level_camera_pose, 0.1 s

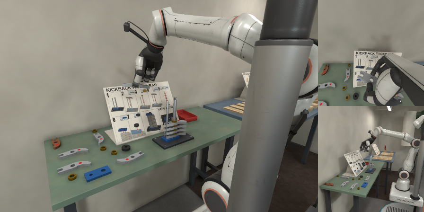R -104 153 747, -34 94 -9, -10 6 99, 15, tips 25 42 154, 25 91 156, 9 64 89, -15 60 80, -31 59 72. Base. Camera 451, 1 30 95, 100 -2 0
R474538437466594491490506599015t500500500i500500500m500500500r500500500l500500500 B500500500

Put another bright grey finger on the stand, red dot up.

R485540443468594489479505598000t501515494i503482491m500499500l501500500
